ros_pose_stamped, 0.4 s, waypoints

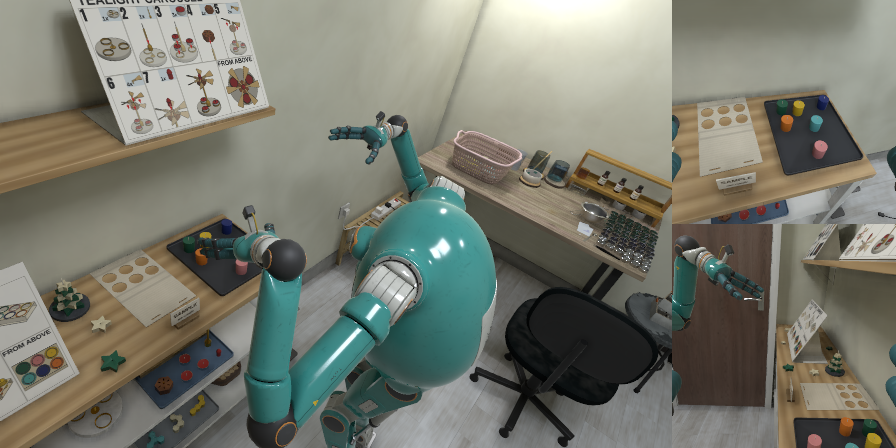R 329 -196 1232, 26 96 -7, 96 -25 12, 126, tips 0 -75 146, 12 74 147, -12 74 147. L 355 312 1199, 75 -45 -48, -49 -87 6, 126, tips 0 75 145, 12 -74 147, -12 -74 147. Base. Camera -67 894 1807, 27 -75 -60, -88 -45 17
right_pose: {position: {x: 0.3290, y: -0.1961, z: 1.2317}, orientation: {x: -0.551, y: -0.480, z: -0.566, w: 0.382}}
right_gripper: {position: 0.1261}
right_thumb: {thumb_x: 0.0000, thumb_y: -0.0749, thumb_z: 0.1456}
right_index: {index_x: 0.0115, index_y: 0.0736, index_z: 0.1467}
right_middle: {middle_x: -0.0115, middle_y: 0.0736, middle_z: 0.1467}
left_pose: {position: {x: 0.3549, y: 0.3117, z: 1.1988}, orientation: {x: 0.836, y: -0.203, z: 0.485, w: 0.154}}
left_gripper: {position: 0.1261}
left_thumb: {thumb_x: 0.0000, thumb_y: 0.0751, thumb_z: 0.1454}
left_index: {index_x: 0.0115, index_y: -0.0741, index_z: 0.1465}
left_middle: {middle_x: -0.0115, middle_y: -0.0741, middle_z: 0.1465}
base: {forward: 0.0000, left: 0.0000, turn_left: 0.000}

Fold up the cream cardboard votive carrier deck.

right_pose: {position: {x: 0.3333, y: -0.1961, z: 1.2290}, orientation: {x: -0.560, y: -0.476, z: -0.560, w: 0.383}}
left_pose: {position: {x: 0.3573, y: 0.3118, z: 1.1964}, orientation: {x: 0.841, y: -0.200, z: 0.478, w: 0.157}}
